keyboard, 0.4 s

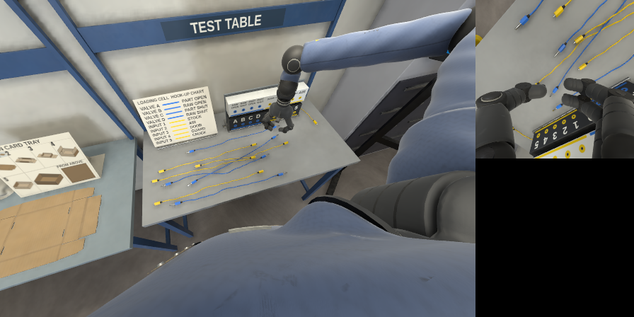R 205 647 596, 2 100 2, -91 1 41, 26, tips 0 -25 158, 15 24 160, -15 23 160. Base. Head -17 57. Camera 842, 0 84 54, 100 0 0

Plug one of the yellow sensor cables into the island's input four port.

> a50 f61 w16 e27 x1
